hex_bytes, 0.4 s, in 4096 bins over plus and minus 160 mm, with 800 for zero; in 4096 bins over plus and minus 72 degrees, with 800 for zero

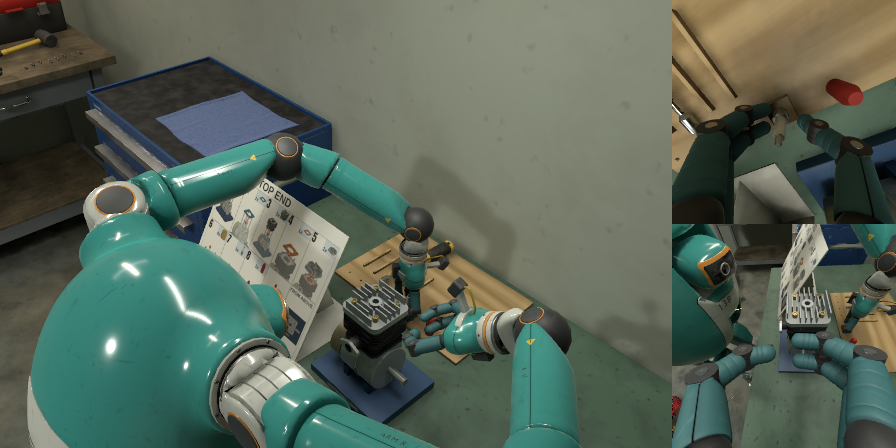R 134 729 696, -59 56 58, 71 1 70, 16, tips 0 -17 129, 12 16 130, -12 16 131. L 165 977 998, 0 100 2, 18 2 -98, 29, tips 0 23 145, 12 -22 146, -12 -22 146. Base. Camera 1017, 0 60 80, 100 0 0

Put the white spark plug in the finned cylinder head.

800800800800800800E0280080080080080080080080080080A7F0803800800800DC98007CE80580081A80980081C80A800800800
